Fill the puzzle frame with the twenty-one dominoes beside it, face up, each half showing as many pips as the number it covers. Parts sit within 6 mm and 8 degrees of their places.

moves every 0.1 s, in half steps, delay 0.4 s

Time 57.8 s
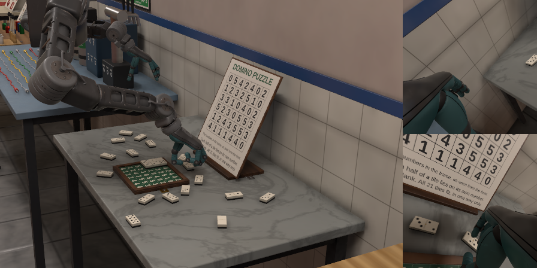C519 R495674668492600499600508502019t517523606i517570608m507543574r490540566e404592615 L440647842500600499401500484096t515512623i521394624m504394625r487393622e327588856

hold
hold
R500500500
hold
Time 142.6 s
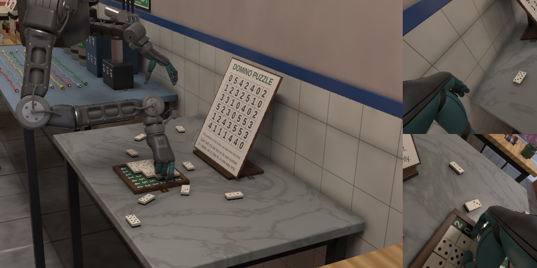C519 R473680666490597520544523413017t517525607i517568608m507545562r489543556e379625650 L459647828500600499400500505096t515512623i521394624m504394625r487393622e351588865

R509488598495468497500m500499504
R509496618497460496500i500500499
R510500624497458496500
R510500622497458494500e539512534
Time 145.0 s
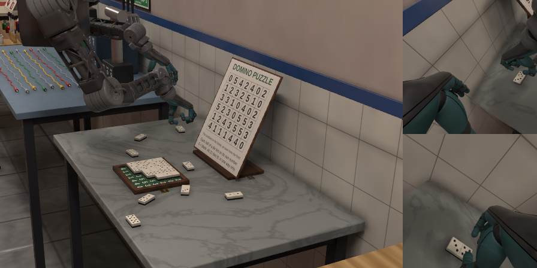C519 R484678785500600500595500532018t517524607i517570607m507543574r490540566e424623693 L459647828500600499400500505096t515512623i521394624m504394625r487393622e351588865

R495506505e503496504
R492514512e508494509
R494520509e509494506
R498520502e511496502
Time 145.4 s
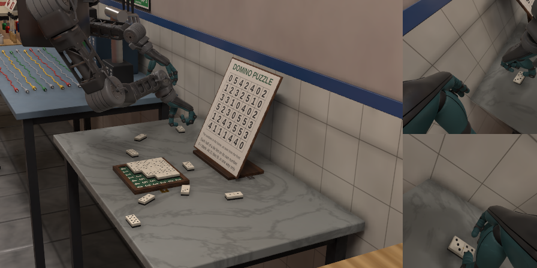C519 R484680785500600500595500532018t517524607i517570607m507543574r490540566e425622692 L459647828500600499400500505096t515512623i521394624m504394625r487393622e351588865

R500514498e506496501
hold
hold
hold
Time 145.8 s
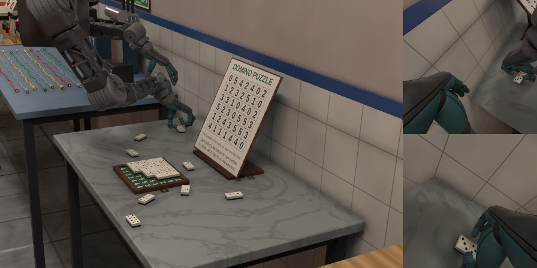C519 R483683787500600500595500532018t517524607i517570607m507543574r490540566e426621693 L459647828500600499400500505096t515512623i521394624m504394625r487393622e351588865

Rt501506500i501494501
Rt500512500i501488501
Rt500511500i501489500
Rt500503500i500499499
Rt501499498i501497497m500500499
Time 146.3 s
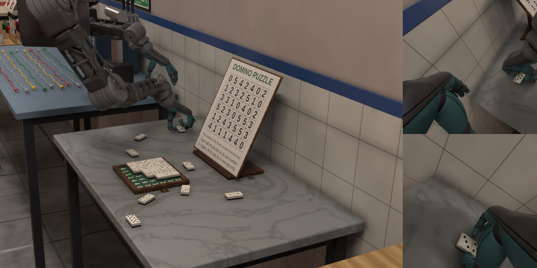C519 R483684787500600500595500532018t517524607i517570607m507543574r490540566e427621693 L459647828500600499400500505096t515512623i521394624m504394625r487393622e351588865

Rt500501497i501494496m500500497r500500497
Rt500503497
R500496500m500500497r500500497
R500486500t500506497i501492497m500500497r500500497e517494493
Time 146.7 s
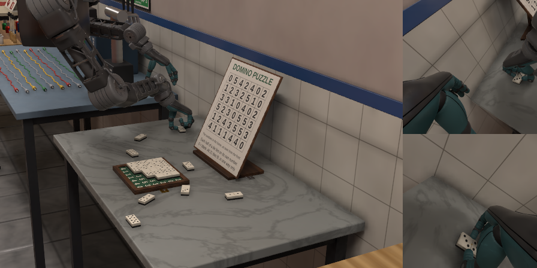C519 R483684787500600500595500532010t517529608i517565609m507543574r490540566e427621693 L459647828500600499400500505096t515512623i521394624m504394625r487393622e351588865

R501468494m500500497e521492482
R499454482m500500497r500500497e509498472
R491454459
R484464436m500500497r500501497
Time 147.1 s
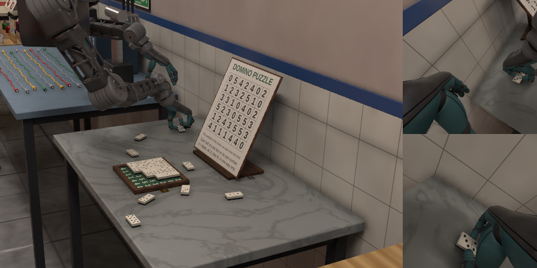C519 R483683787500600500595500532010t517528606i518564608m507543570r490540562e427621693 L459647828500600499400500505096t515512623i521394624m504394625r487393622e351588865

R482478412500498500500
R477492396500496502500e483500393
R474498389498496502500m500501498r500501499e480492388
R476500388498496500500e474486389
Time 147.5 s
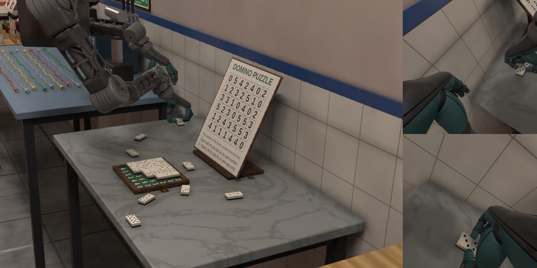C519 R482674781500600500595500532010t517529606i517564608m507544567r490540559e429620686 L459647828500600499400500506096t515512623i521394624m504394625r487393622e351588865

R476500390500496500500e468478392
R474500391500496502500m500501499r500501499
R476500388500496502500
R476500388500496500500
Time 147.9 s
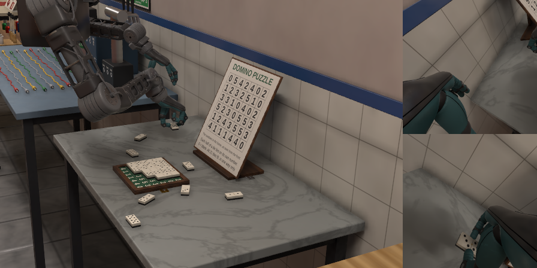C519 R477672758500600500594500535011t517529606i517564608m507544564r490542557e425621664 L459647828500600499400500506096t515512623i521394624m504394625r487393622e351588865

R476502388498496500500
R476500390498496500500e461434409
R476500390500496502500
R478500388
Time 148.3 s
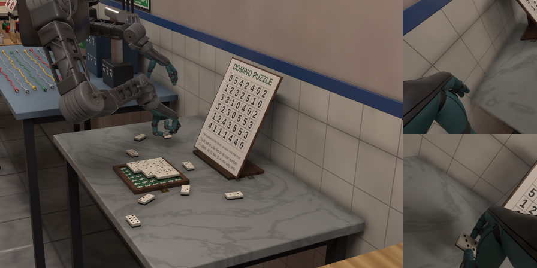C519 R471672733500600501593500538011t517529606i517564608m507545563r490543556e417614641 L459647828500600499400500506096t515512623i521394624m504394625r487393622e351588865

R476500388500496500500
R474500391500496500500
R476502390500496502500
R477502392
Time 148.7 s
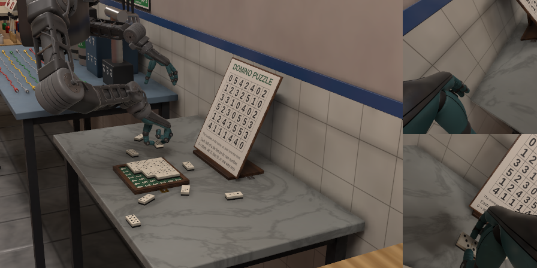C519 R466672709500600500591500541011t517529606i517564608m507545563r490543556e407601621 L459647828500600499400500506096t515512623i521394624m504394625r487393622e351588865

R480506398500498500500
R480512412500496500500
R486516435
R491518459
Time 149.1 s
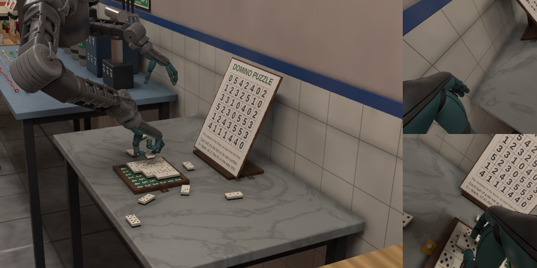C519 R460672685500600500590500543011t517529606i517564608m507545563r490543556e396582608 L459647828500600499400500506096t515512623i521394624m504394625r487393622e351588865

R496512480
hold
hold
hold
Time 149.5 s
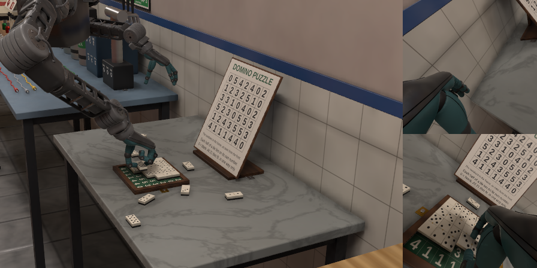C519 R456675668500600500589500545011t517529606i517564608m507545563r490543556e390569603 L459647828500600499400500505096t515512623i521394624m504394625r487393622e351588865

R502508500498498500500
R502514500496498503500
R502514500
R503512504
R501510508
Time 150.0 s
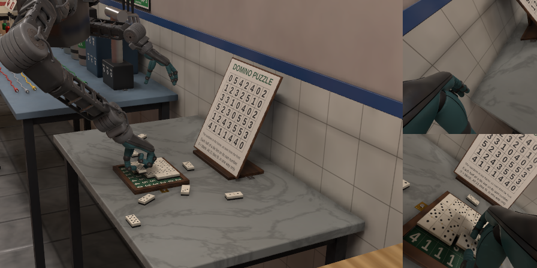C519 R456676666500600500589500545011t517529606i517564608m507545563r490543556e390568603 L459647828500600499400500505096t515512623i521394624m504394625r487393622e351588865

R502506510500500498500
R503504506504500489500
R500504502511500480500
R498504502514500475500
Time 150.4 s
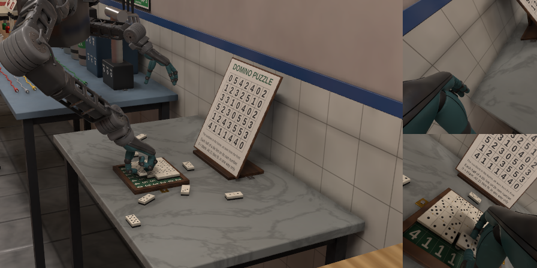C519 R457679666499600499589502546011t517529606i517564608m507545563r490543556e391571603 L459647828500600499400500505096t515512623i521394624m504394625r487393622e351588865

R500504502513500479500e464516504
R500504502509500484500
R500502502
hold
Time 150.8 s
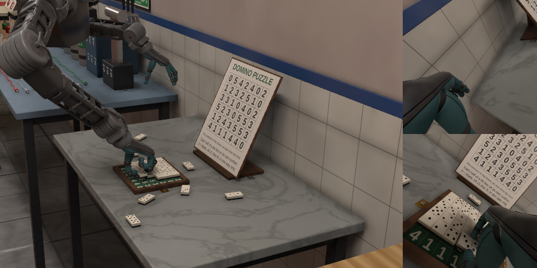C519 R457680667506600502589493545011t517528607i518564608m507545563r490543556e389572604 L459647828500600499400500506096t515512623i521394624m504394625r487393622e351588865

hold
hold
Re487510504
R503502504e475516507
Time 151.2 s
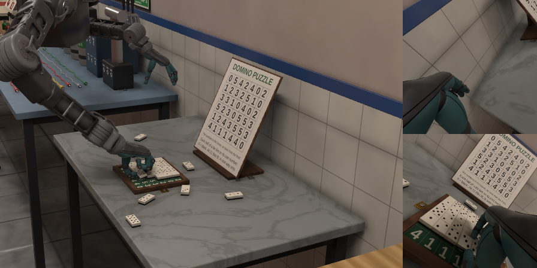C519 R457681667518598508587480544011t517528607i518564608m507545563r490543556e383575605 L459647828500600499400500506096t515512623i521394624m504394625r487393622e351588865

Re473520509
Re473518509
Re473518509
Re475518510
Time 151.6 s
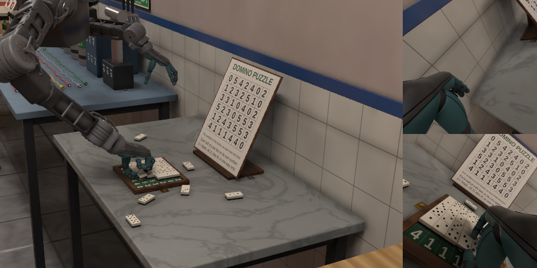C519 R457681667518598508587480544011t517528607i518564608m507545563r490543556e382576605 L459647828500600499400500506096t515512623i521394624m504394625r487393622e351588865

Re477516510
Re477516510
Re477516510
Re480516512
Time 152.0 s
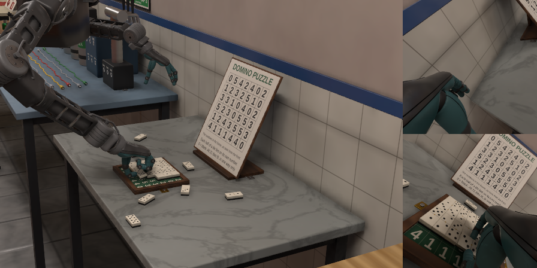C519 R457681667518598508587480544011t518528607i518564608m507545563r490543556e376579607 L459647828500600499400500505096t515512623i521394624m504394625r487393622e351588865

Re482516511
Re482516511
R503502506500498500500e482516511
Re484516513
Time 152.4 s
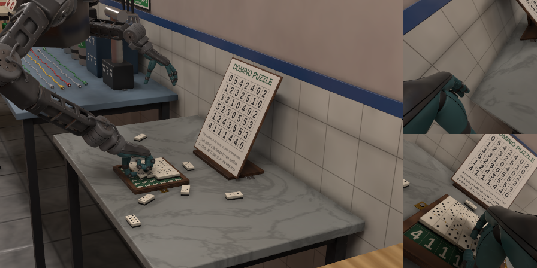C519 R457681667518598508588480544011t518528607i518564608m507545563r490543556e371582609 L459647828500600499400500505096t515512623i521394624m504394625r487393622e351588865

hold
Re482516513
Re477520518
Re479518518
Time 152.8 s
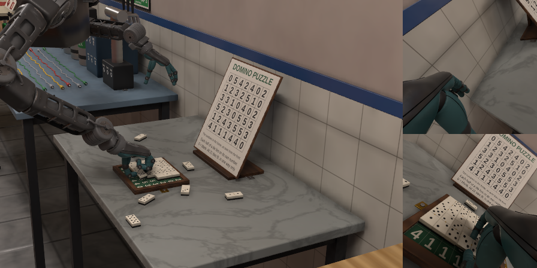C519 R457681667518598508587480545011t518528607i518564608m507545563r490543556e367585611 L459647828500600499400500505096t515512623i521394624m504394625r487393622e351588865

Re481518518
Re479520518
Re477522520
Re476522525
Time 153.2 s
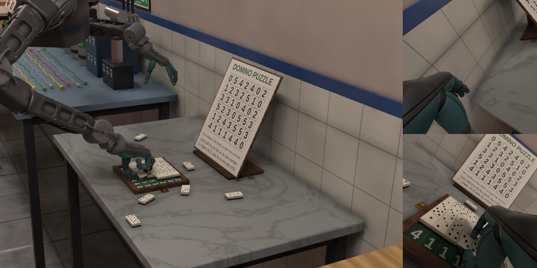C519 R457681667518598508587480545011t518528607i518564608m507545563r490543556e363588614 L459647828500600499400500506096t515512623i521394624m504394625r487393622e351588865

Re475524529
R503502508e473528533
Re471532540
Rt501506497i501494498e468534546
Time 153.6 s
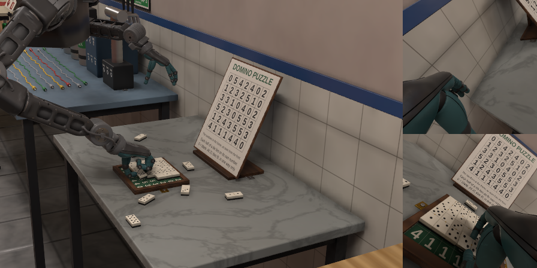C519 R457681667518598508587480545012t518528607i518564608m507545563r490543556e358591617 L459647828500600499400500505096t515512623i521394624m504394625r487393622e351588865

R503500508t500503499i500497499e476528539
Rt500499500i500501500e487516521
R503498508t500497500i500502500
Rt500495501i499505500
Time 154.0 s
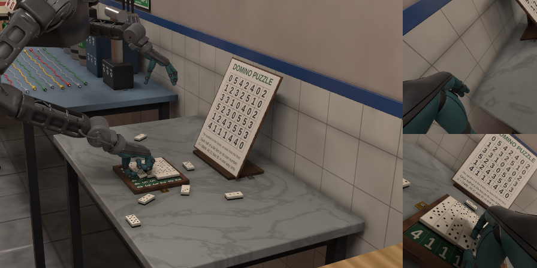C519 R457681667518598508587480545012t518528607i518563608m507545563r490543556e353596624 L459647827500600499400500505096t515512623i521394624m504394625r487393622e351588865

R503492504t500496500i499505500
R502484502t500498499i500504500m500499502r500499502
R499478496t500500499i500502500m500499505r500499505
R500476490m500499506r500497506
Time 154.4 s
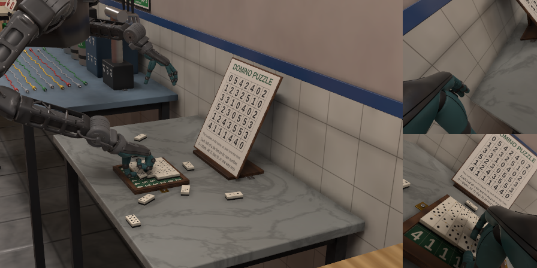C519 R457681667518598508587480545015t517525607i518565608m507545563r490543556e350600629 L459647828500600499400500505096t515512623i521394624m504394625r487393622e351588865

R503476469500500502500m500500506r500498506
R502480445499500504500m500500506r500499505e516454454
R504486418497500507500m500499505e530436440
R502494400497498509500r500500502e546418429
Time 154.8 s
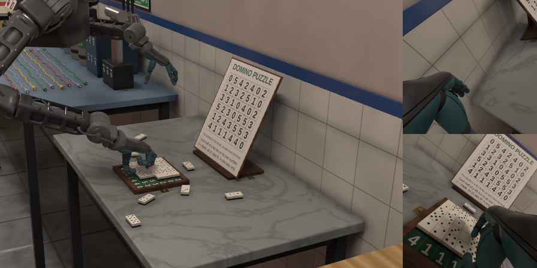C519 R457677667518598508587480545019t517523607i517570608m507544566r490542559e349599629 L459647828500600499400500505096t515512623i521394624m504394625r487393622e351588865

R505498391495498507500e548422439
R509498389495500507500e520466476
R507500391496500509500e500500500
R503500392497500509500e501510504
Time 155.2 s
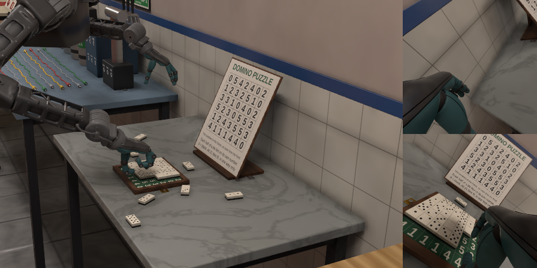C519 R457673653514599507588484545019t517523607i517570608m507543573r490540565e352589619 L459647828500600499400500506096t515512623i521394624m504394625r487393622e351588865

R507500389496500509500
R506500387496500509500
R506504395495500507500
R503512406495500507500e533510492
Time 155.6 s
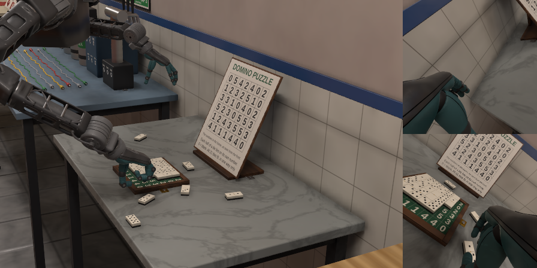C519 R458673629508600504588491546018t517523607i517570608m507543574r490540566e357580612 L459647828500600499400500506096t515512623i521394624m504394625r487393622e351588865

R503518426497500507500e535508492
R505520448497500505500
R501524471
R498524490
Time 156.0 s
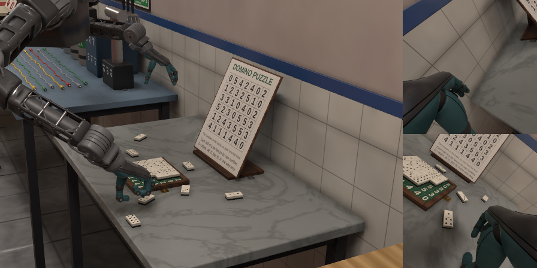C519 R458674605503600502589497546018t517523607i517570608m507543574r490540566e361583612 L459647828500600499400500505096t515512623i521394624m504394625r487393622e351588865

R498516498
R500506500
hold
hold
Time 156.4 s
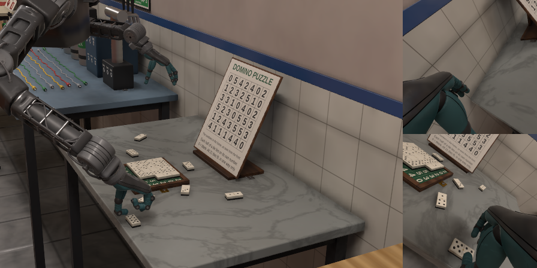C519 R459678595500600500589500547018t517523607i517570608m507543574r490540566e367586611 L459647828500600499400500505096t515512623i521394624m504394625r487393622e351588865

R500502502
R499508504
R499514504
R498520502
R500522502
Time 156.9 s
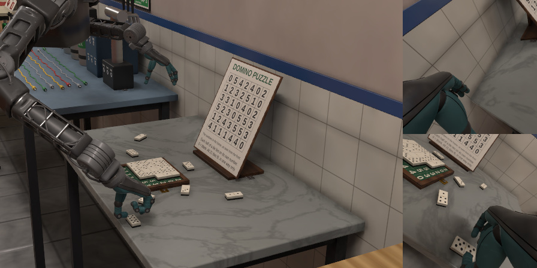C519 R459680595500600500589500546018t517523607i517570608m507543574r490540566e368587612 L459647828500600499400500505096t515512623i521394624m504394625r487393622e351588865

R500514502
hold
hold
Rt500506500i500494500
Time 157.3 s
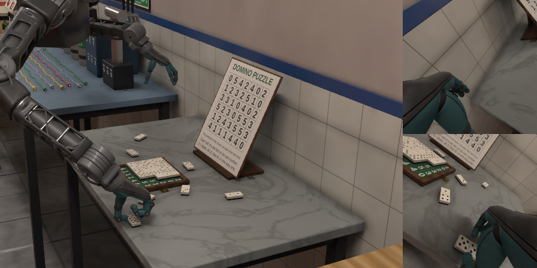C519 R459683596500600500589500546018t517523607i517570608m507543574r490540566e368589613 L459647828500600499400500505096t515512623i521394624m504394625r487393622e351588865

Rt500513499i501488500
hold
Rt500503500i500500499
Rt500499498i501497497m500500499r500500499
Rt500501497i501495496m500500497r500500497
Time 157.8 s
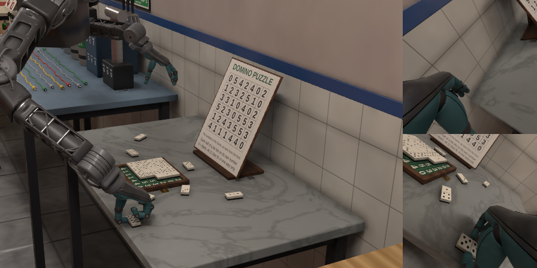C519 R459684596500600500589500546014t517526607i517566608m507543574r490540566e369590613 L459647828500600499400500505096t515512623i521394624m504394625r487393622e351588865

R500500500t500503497i501494497
R500496500m500500497r500500497
R500488502t500506498i501493498m500500497r500500497
R501470508500494500500m500500497
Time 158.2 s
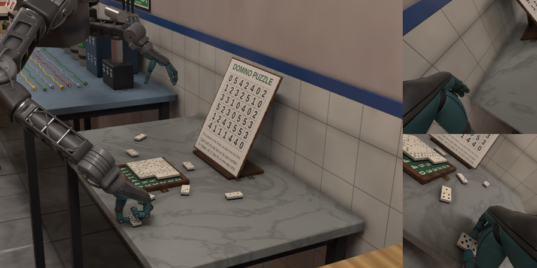C519 R459684596500600500589500546011t517528607i518564608m507543573r490540565e369590613 L459647828500600499400500505096t515512623i521394624m504394625r487393622e351588865

R501454518500486500500m500500497r500500497
R503454542500470500500e499466484
R504464568500452500500m500500497r500501497e512474486
R506478592502436502500e527490489
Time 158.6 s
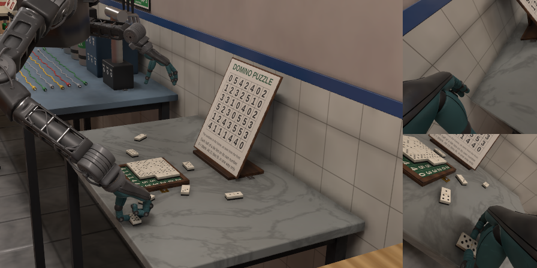C519 R459682597500600500588500547010t517528607i518564608m507543569r490540561e368590613 L459647828500600499400500505096t515512623i521394624m504394625r487393622e351588865

R506490611502424502500e543502490
R507496617502418500500m500501498r500501499
R507498617502416500500
R507500617502416502500
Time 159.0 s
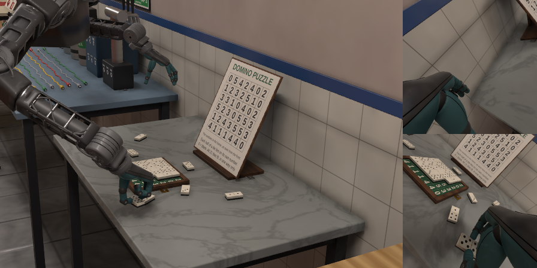C519 R459673608500600499572500570010t517528607i518564608m507543566r490541558e368583610 L459647828500600499400500506096t515512623i521394624m504394625r487393622e351588865

R509502616500418502500m500501499r500502499
R509506606500424502500
R506508592502434502500
R504514568502452500500
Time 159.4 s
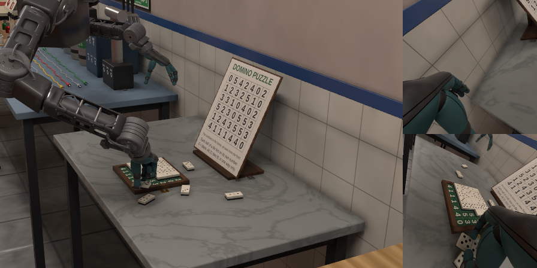C519 R461673634500600500517500598011t517528607i518564608m507544563r490542556e378586609 L459647828500600499400500505096t515512623i521394624m504394625r487393622e351588865

R504516544500470500500
R500510522500486502500
hold
R500500500500500500500
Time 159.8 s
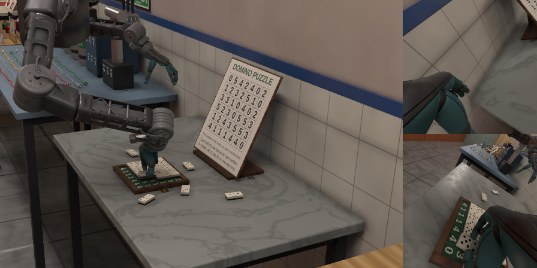C519 R463674656500600500464500593011t517528607i518564608m507545563r490544555e392597615 L459647828500600499400500505096t515512623i521394624m504394625r487393622e351588865

hold
R500502500
R500506498497500496500
R500510498495500495500
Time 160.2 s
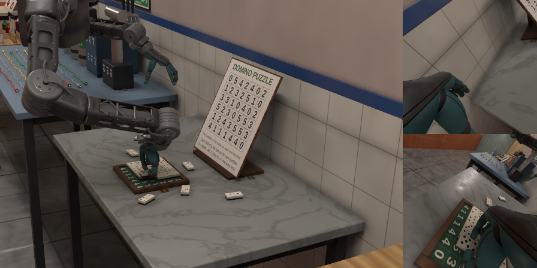C519 R463676660500600500455500589011t517528607i518564608m507545563r490544555e396601619 L459647828500600499400500505096t515512623i521394624m504394625r487393622e351588865

R500514500
R500514502
R503510508
R504506509502500502500
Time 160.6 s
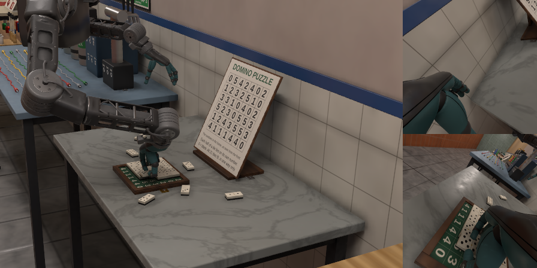C519 R463677660501600498455502589011t517528607i518564608m507545563r490544555e396601619 L459647828500600499400500505096t515512623i521394624m504394625r487393622e351588865

R503506504516500507500
R504506497529500515500
R506504497527500513500
R504504499518500509500
